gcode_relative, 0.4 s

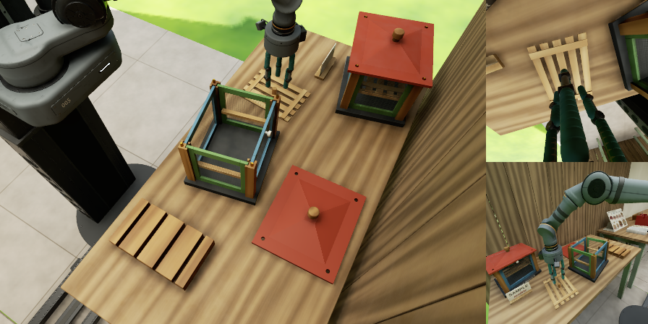R 457 482 839, 0 0 -100, 41 -91 0, 50. Base. Camera 784 -265 1680, -27 43 -86, 86 51 -1

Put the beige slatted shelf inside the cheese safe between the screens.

G91 G1 X-5.5 Y3.7 Z-38.4 A0.4 B0.2 C0.7 S49.7
